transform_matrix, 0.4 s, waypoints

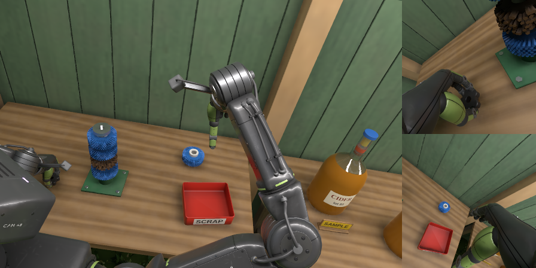R 416 -331 1198, 1 -7 -100, 100 1 1, 96, tips 15 -12 123, 21 106 124, 4 106 125, -13 107 122, -28 104 102. L 453 166 806, 0 0 -100, -98 -22 0, 24, tips 14 -27 124, 26 -67 126, 4 -66 125, -10 -43 56, -22 -42 51. Base. Camera -165 -291 1674, 75 -1 -66, 12 -98 15
right matrix: -0.005 1.000 0.012 0.416 0.998 0.005 -0.068 -0.331 -0.068 0.012 -0.998 1.198; gripper: 0.096; thumb: 0.015 -0.012 0.123; index: 0.021 0.106 0.124; middle: 0.004 0.106 0.125; ring: -0.013 0.107 0.122; little: -0.028 0.104 0.102
left matrix: 0.219 -0.976 -0.001 0.453 -0.976 -0.219 0.003 0.166 -0.003 0.001 -1.000 0.806; gripper: 0.024; thumb: 0.014 -0.027 0.124; index: 0.026 -0.067 0.126; middle: 0.004 -0.066 0.125; ring: -0.010 -0.043 0.056; little: -0.022 -0.042 0.051
base: 0.000 0.000 0.000

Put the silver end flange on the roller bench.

right matrix: -0.084 0.995 0.047 0.484 0.989 0.089 -0.122 -0.219 -0.125 0.036 -0.991 1.186
left matrix: 0.219 -0.976 -0.002 0.453 -0.976 -0.219 0.002 0.166 -0.003 0.002 -1.000 0.805; gripper: 0.010; thumb: 0.015 -0.050 0.117; index: 0.022 -0.053 0.122; middle: 0.005 -0.052 0.119; ring: -0.011 -0.043 0.055; little: -0.021 -0.041 0.051
